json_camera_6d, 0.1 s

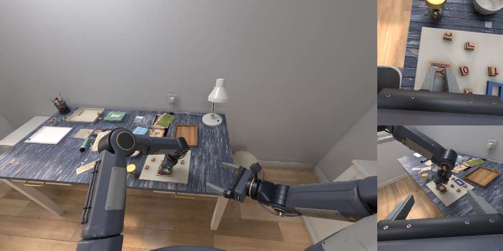R 114 193 583, -75 -11 65, 62 -46 64, 110. L -152 239 854, -51 62 59, 9 -64 76, 19. Camera 795, 0 -76 -65
{"right": {"position": [0.114, 0.193, 0.583], "rotation": [-0.228, -0.880, -0.417, 0.617, -0.462, 0.637], "gripper": 0.110}, "left": {"position": [-0.152, 0.239, 0.854], "rotation": [-0.853, -0.443, -0.275, 0.089, -0.643, 0.760], "gripper": 0.019}}

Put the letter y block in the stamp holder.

{"right": {"position": [0.114, 0.193, 0.583], "rotation": [-0.229, -0.879, -0.418, 0.617, -0.463, 0.636], "gripper": 0.110}, "left": {"position": [-0.154, 0.241, 0.855], "rotation": [-0.853, -0.444, -0.276, 0.089, -0.643, 0.761], "gripper": 0.000}}
